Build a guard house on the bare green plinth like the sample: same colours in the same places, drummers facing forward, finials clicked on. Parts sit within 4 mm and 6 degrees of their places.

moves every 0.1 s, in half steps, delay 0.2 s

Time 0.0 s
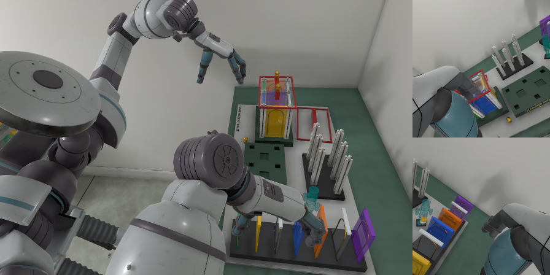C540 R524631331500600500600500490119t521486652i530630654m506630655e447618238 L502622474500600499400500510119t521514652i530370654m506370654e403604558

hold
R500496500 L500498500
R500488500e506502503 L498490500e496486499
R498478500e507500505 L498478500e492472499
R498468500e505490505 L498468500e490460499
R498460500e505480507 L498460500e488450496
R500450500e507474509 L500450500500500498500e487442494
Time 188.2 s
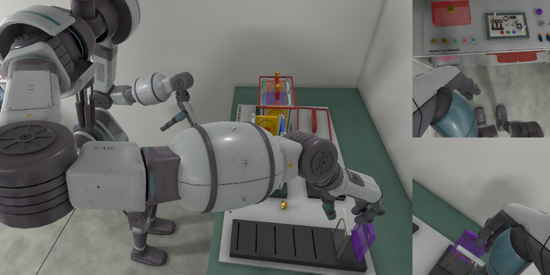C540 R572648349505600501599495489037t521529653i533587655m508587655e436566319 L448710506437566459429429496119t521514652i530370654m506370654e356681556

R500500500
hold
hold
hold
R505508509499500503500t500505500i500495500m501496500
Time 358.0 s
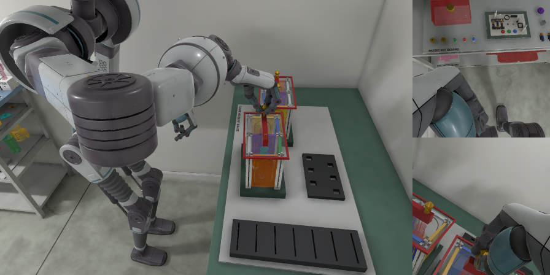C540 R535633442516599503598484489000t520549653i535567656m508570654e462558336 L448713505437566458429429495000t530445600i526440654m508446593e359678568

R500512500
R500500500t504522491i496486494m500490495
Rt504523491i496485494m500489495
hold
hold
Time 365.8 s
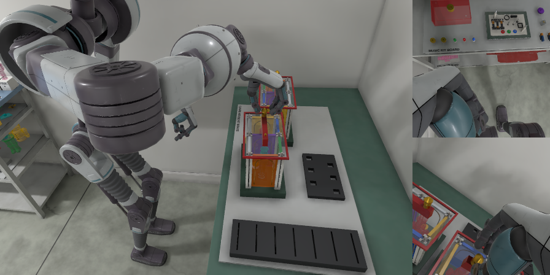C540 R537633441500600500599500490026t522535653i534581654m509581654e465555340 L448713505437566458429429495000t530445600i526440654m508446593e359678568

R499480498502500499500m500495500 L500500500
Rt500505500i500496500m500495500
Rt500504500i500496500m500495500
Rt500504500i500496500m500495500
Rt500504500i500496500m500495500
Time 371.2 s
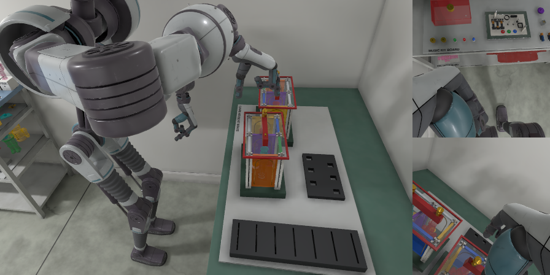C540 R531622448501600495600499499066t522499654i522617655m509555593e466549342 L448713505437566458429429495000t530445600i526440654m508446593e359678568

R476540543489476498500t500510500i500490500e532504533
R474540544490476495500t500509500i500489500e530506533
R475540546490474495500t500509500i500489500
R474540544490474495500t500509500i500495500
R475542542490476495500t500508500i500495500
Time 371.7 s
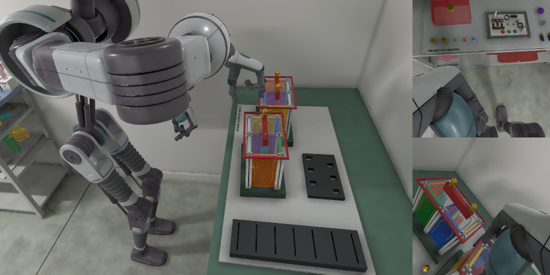C540 R525632459506599485598498522043t521514654i521601655m509555593e474550350 L449713505437566458429429495000t530445600i526440654m508446593e359678568

R477544541489476494500t500502500i500496500
R479548536491474493500t500498500i500499500e528518534
R481554529491474493500t501504499i501494499m500500499
R486558520491476493500t500501500i500499500m500499500
R492560512491476493500t500502500i500498500
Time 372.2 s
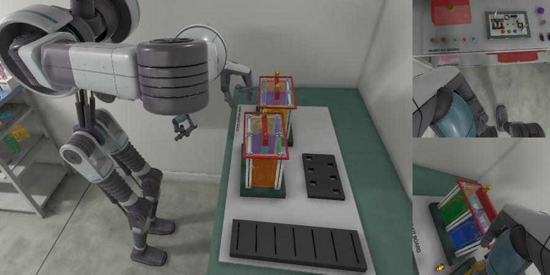C540 R519644470515596478590496544031t521522654i522592655m509555593e483555360 L448713505437566458429429495000t530445600i526440654m508446593e359678568

R497570503493478494500i500502500e507540508
R502580499495482493500i500501500e506546504
R514590492e504556500
R527594486499496498500e500562496
R530580484e498554494
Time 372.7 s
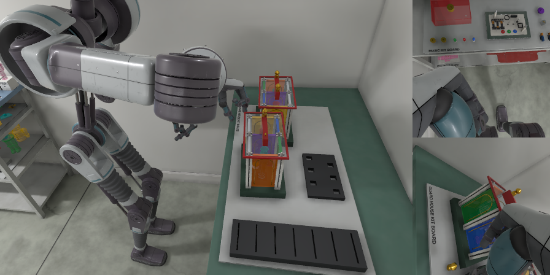C540 R518661473526593474578495562027t521524653i522591655m509554593e487565363 L448713505437566458429429495000t530445600i526440654m508446593e359678568

R527558487e496538495
R516534492e497522497
R506512498
hold
hold
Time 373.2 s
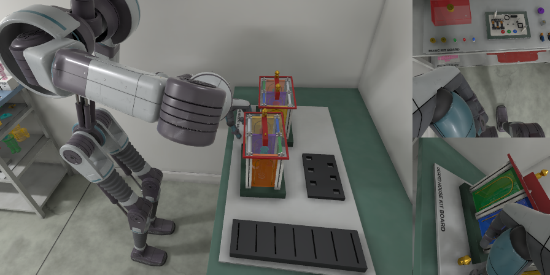C540 R524679469527593474577495563028t521524653i522591655m509554593e487576363 L449713505437566458429429495000t530445600i526440654m508446593e359678568

hold
Rt500502500i500499500
R498504501t500505500i500495500
R499508503t500506500
R497510503t500505500i501495500m500501500
R498510505
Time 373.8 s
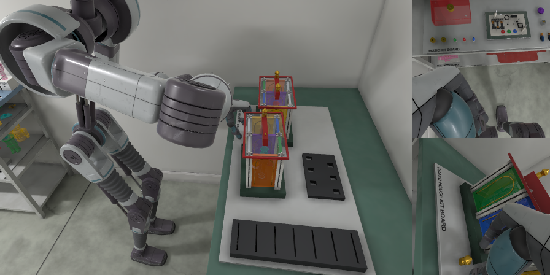C540 R524680470528593475577494563023t522528654i522589655m509554593e486577363 L448713505437566458429429495000t530445600i526440654m508446593e359678568

R498512505t500510498i501489498m500500497
R499512503t500501500i500498500m499500500
R498510501t500506499i500495499m500500499
R500510500t499496501i499504501m500500502
R500512500m500500501
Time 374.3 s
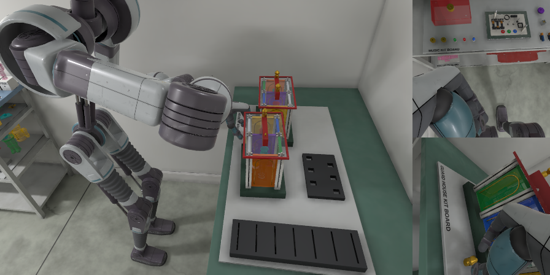C540 R524683470528593474577494563012t522535653i523581654m508554592e487580364 L448713505437566458429429495000t530445600i526440654m508446593e359678568

R502512499
R502512499t500499500i500501500
R502512499e501502504
R501512497e501502502
R503510497e500504500
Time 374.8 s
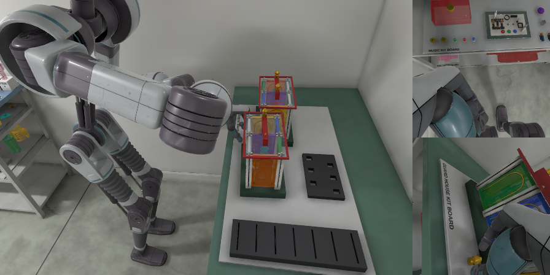C540 R524686470527593475577494563016t521532653i523584655m508554593e487582364 L448713505437566458429429495000t530445600i526440654m508446593e359678568

R503512497
R503512497
R503510497
R503512497
hold
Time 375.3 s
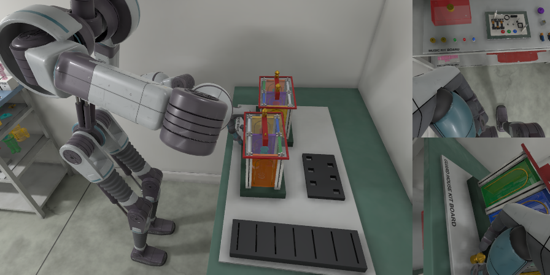C540 R524689470528593474577494563016t521533653i523584655m508554593e487583365 L448713505437566458429429495000t530445600i526440654m508446593e359678568

hold
R500500500
hold
Rt501499500
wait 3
Rt500503500i500498500
Rt500505500i500496500
Ri500496500
Rt500505500i500496500
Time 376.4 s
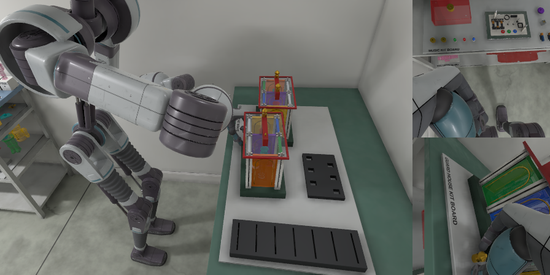C540 R525690469528593475577494563015t521533653i523583655m508554593e487584364 L448713505437566458429429495000t530445600i526440654m508446593e359678568

Rt500504500i500496500
Rt500504500i500495500
Rt500504500i500495500
Rt500504500i501495500
Rt500503499i500497499
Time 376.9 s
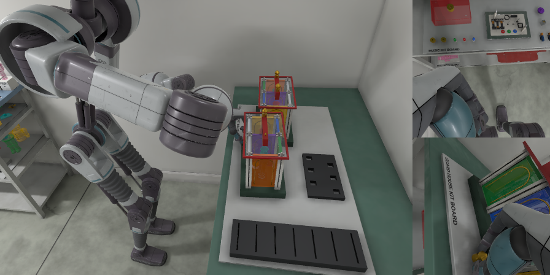C540 R525690469528593475577494563004t521540653i524576655m508554593e487584364 L448713505437566458429429495000t530445600i526440654m508446593e359678568

Rt501513496i502487496m500500497
Rt503523491i504478491m500499496
Rt503526490i504475489m500500496
Rt503520493i504480492m500500496
Rt502513496i502488496m500500496
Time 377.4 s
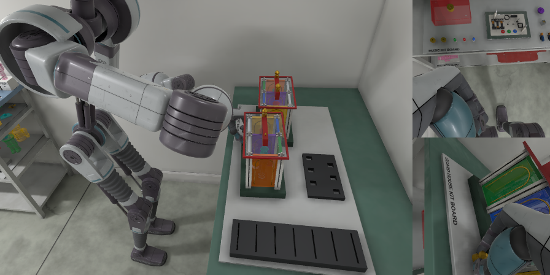C540 R525690469528593475577494563000t521543652i524573654m508554590e487584364 L448713505437566458429429495000t530445600i526440654m508446593e359678568

Rt502510497i501492497m500500496
Rm500500496
Rm500500496
hold
R500498500m500500497
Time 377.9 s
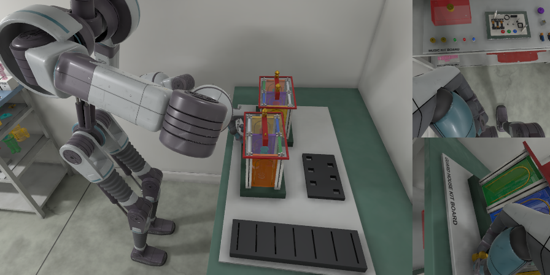C540 R525690469528593475577494563000t521543653i524573654m509554583e487584364 L448713505437566458429429495000t530445600i526440654m508446593e359678568

R498490501
R494468502t502509497m500501498
R489442504e500462494
R484418508e500442494
R484400508t503511497i502489497m500501499e498430494
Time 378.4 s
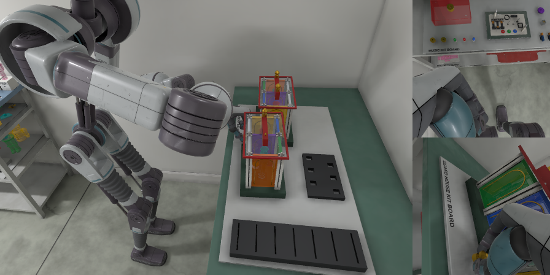C540 R524685470528593475577494563001t521543652i524573654m509555580e487583364 L448713505437566458429429495000t530445600i526440654m508446593e359678568

R490392506t503514496i502487496e495420491
R496392501t503517494i503484494e491416488
R500388500t503520493i503481493e488414490
R500388500501506502500t503522492i503479492e485416495
R502386499500514500500t504525491i504476491e487418505
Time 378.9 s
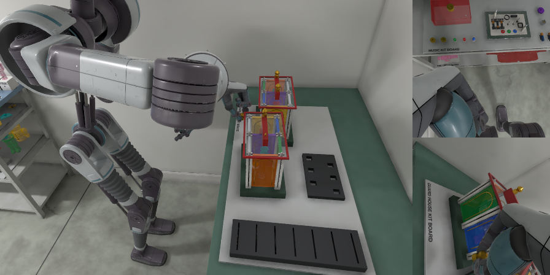C540 R521658471528593475577494563001t522543652i524573654m509556579e485565361 L448713505437565458430429495000t530445600i526440654m508446593e359678568

R505388490498522501500e486420508
R508398471498526501500e477430492
R514414447498526501500i504477490e465442475
R520440419498526501500e453462456
R524464401500526500500e445486440
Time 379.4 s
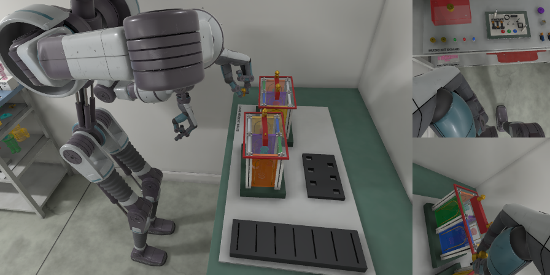C540 R522630467524593471586494550000t521543652i524572654m509556578e480544360 L448713506437565458430429495000t530445600i526440654m508446593e359678568

R527494391500528500500t504522492i504480492e449508438
R527506393498528501500t504525490i504477490e453512443
R528512395498526501500e452514448
R528512395497526499500e451512450
R526512394499526498500t504522492i504479492e450514455
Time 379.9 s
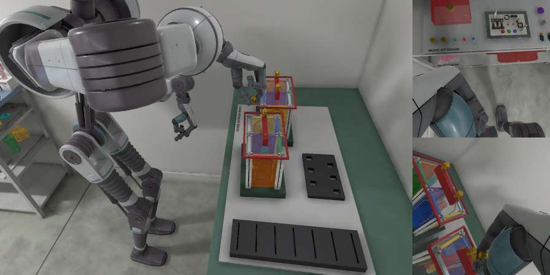C540 R528625440515593466596495528000t521543652i524572654m509556578e467541345 L448713505437566458429429495000t530445600i526440654m508446593e359678568

R522516406500524500500t504524491i504477491e460516464
R516530436498518501500t504520493i503481493
R511532466497510499500t504519493i503482493
R505520490497504499500
Rt503512496i502488496m500500499
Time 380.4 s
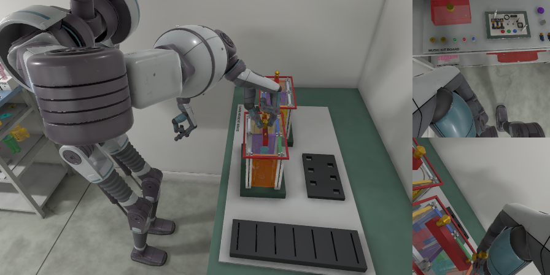C540 R533630417508593464599495509001t521543652i524573654m509556578e456546334 L448713505437566458429429495000t530445600i526440654m508446593e359678568

Rt503510497i501491497
hold
hold
R502500499
hold
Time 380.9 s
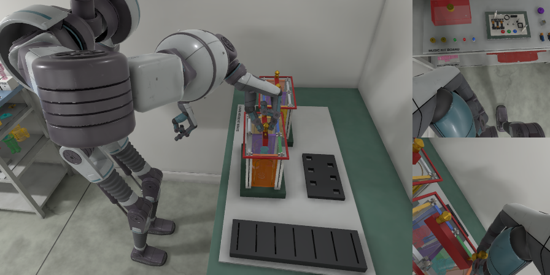C540 R534632417508592463600494508001t522543652i524573654m509556578e456547334 L448713505437566458429429495000t530445600i526440654m508446593e359678568

hold
R501498502
hold
hold
hold
hold
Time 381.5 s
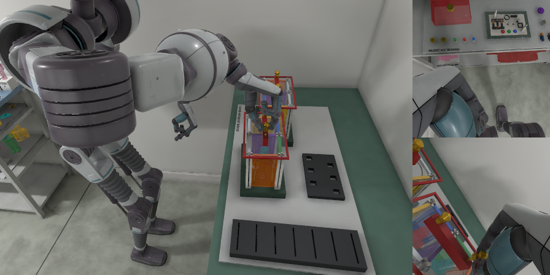C540 R534631417508592463600494508001t522543652i524573654m509556578e457547334 L448713505437566458429429495000t530445600i526440654m508446593e359678568

R500502500497500497500
R500504500492500495500
R500506500489500494500
R501506502492500495500
R498510501
R498512501
R499514498
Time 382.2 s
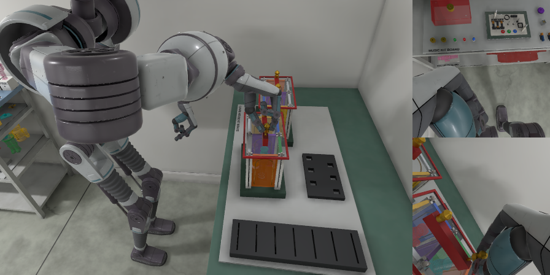C540 R534632417512590457599491508001t522543652i524573654m509556578e459547336 L448713505437566458429429495000t530445600i526440654m508446593e359678568

R500512500
R500512500
R500510500e504498505
R500512500
hold
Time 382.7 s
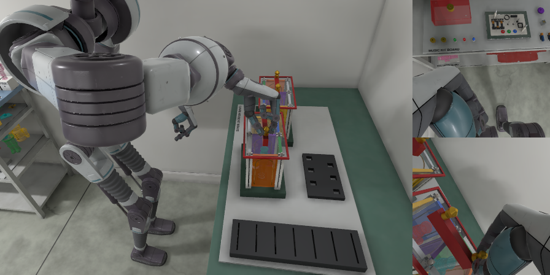C540 R534635417512589457599491508001t522543652i524573654m509556578e460549337 L448713505437566458429429495000t530445600i526440654m508446593e359678568

R500506500t501512496i502489496m500500501
R502500499t502516495i502485495
hold
hold
hold
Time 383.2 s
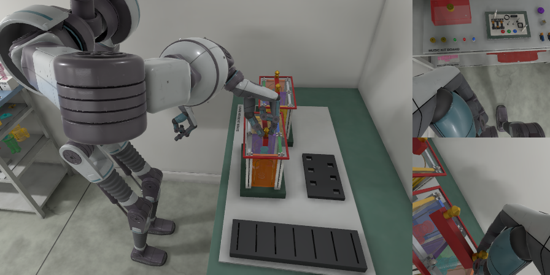C540 R534636417512589457599490508001t521543652i524573654m509556578e460549337 L448713505437566458429429495000t530445600i526440654m508446593e359678568

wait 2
R500504500t502509498i501490497
R500510500
R500514500t503511497i502489497
R499518498t503514496i502486496
R501518497t504517494i503483494
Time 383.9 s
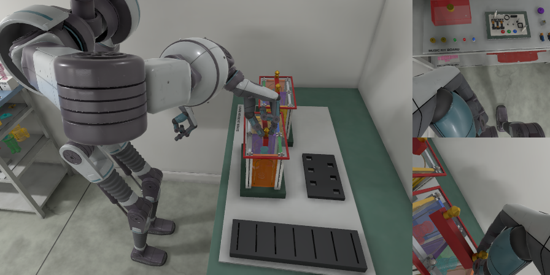C540 R534637417512589457599490508001t521543652i524573654m509556578e461549337 L448713505437566458429429495000t530445600i526440654m508446593e359678568

R501516497t504519494i503481493
R500514500t505520493i504479491
R500516500t505522492i504477490
R500518500t506522492
R502520499
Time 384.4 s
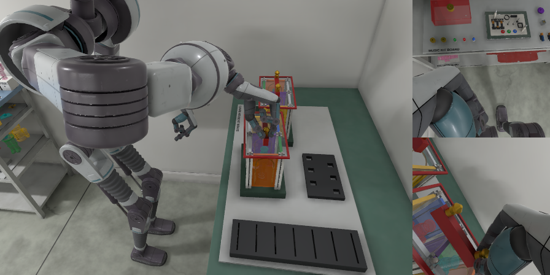C540 R534638417512589457599490508000t520545652i524572654m509556578e461551337 L448713505437566458429429495000t530445600i526440654m508446593e359678568

R502520499t505522492
hold
hold
R502500499t503511497i502487496
R501498497t501500500i500499500
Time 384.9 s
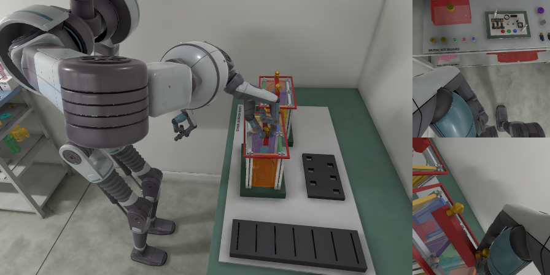C540 R534639417512589457599490508000t518546651i524573654m509556578e461551337 L448713505437566458429429495000t530445600i526440654m508446593e359678568

R501500497t500499500i500501500
R500498500
R500496500t501500500i500501500
R500494500t501499500
R500482500t501495500i499505500m500500501
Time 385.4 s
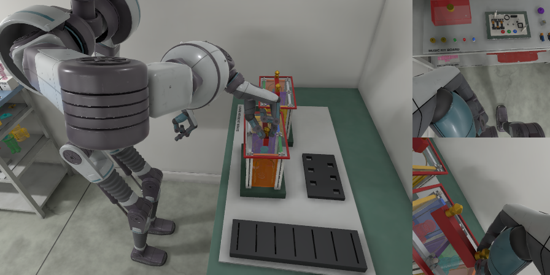C540 R534638417512589457599491508001t518544651i524574654m509556578e461551337 L448713505437566458429429495000t530445600i526440654m508446593e359678568

R500470500502500499500t502490501i499509500m500501504
R499462498513500499500t502491501i499507500m500498508e469484480
R500464496523498500500t502494501m500498510
R499470492530496499500
R498486490532496500500m500501504
